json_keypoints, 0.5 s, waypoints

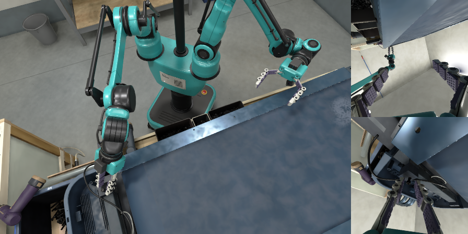R 796 105 231, 59 -11 -80, 17 99 -1, 30. L 263 515 307, 96 -28 -7, 28 96 7, 116. Camera 749 404 936, -37 -24 -90, -44 90 -6
{"right": {"points": [725.5, 117.8, 327.3, 791.6, 80.0, 231.3, 800.2, 129.3, 230.8]}, "left": {"points": [147.8, 548.1, 315.4, 282.0, 579.6, 312.1, 243.3, 449.6, 302.1]}}

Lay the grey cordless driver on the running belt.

{"right": {"points": [652.3, 76.3, 373.7, 722.0, 42.0, 275.4, 717.4, 113.9, 273.4]}, "left": {"points": [147.6, 548.5, 316.3, 282.0, 579.4, 312.4, 242.7, 449.6, 302.1]}}
